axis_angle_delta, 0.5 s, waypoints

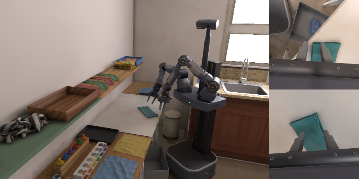R 336 -372 815, 40 -11 -91, -80 45 -41, 49. L 362 -129 839, 21 1 -98, 97 -15 21, 30. Base. Camera 1532 1277 1670, -49 -81 -33, -86 51 1

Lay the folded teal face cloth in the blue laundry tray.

right position: 2.0 2.5 -0.3; rotation: 0.47 -0.18 -0.87 22.0; gripper: 6.4
left position: 3.4 6.7 2.4; rotation: -0.08 0.97 0.22 12.8; gripper: 3.5
base: 0.0 0.0 0.0
